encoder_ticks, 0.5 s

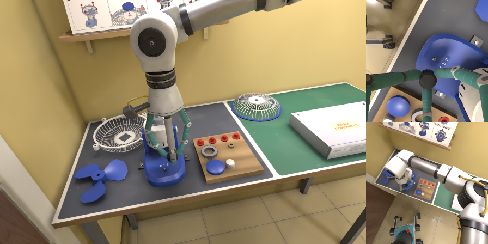R joints 77 37 -96 87 -100 75 -102, 527 -123 81, 0 0 -100, 89 -45 0, 21, tips 0 -16 199, 15 9 200, -14 9 199. Torso joints 420. Base. Camera 182 62 454, 69 -45 -57, -59 -80 -8
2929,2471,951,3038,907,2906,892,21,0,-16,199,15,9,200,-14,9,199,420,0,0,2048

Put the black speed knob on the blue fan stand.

2915,2428,952,2992,901,2894,892,6,0,-4,195,-2,-1,192,4,0,193,420,0,0,2048
